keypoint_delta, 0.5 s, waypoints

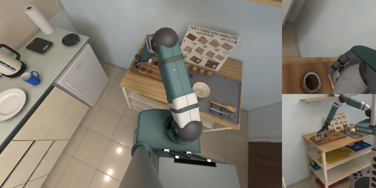R -24 792 634, 0 100 0, -31 0 95, 37, tips 15 10 124, 15 83 125, 7 43 70. Base. Camera 1727, 0 92 39, 100 0 0

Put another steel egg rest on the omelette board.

R675483468499499493524499507t500500500i500501500m500501505 B500500500
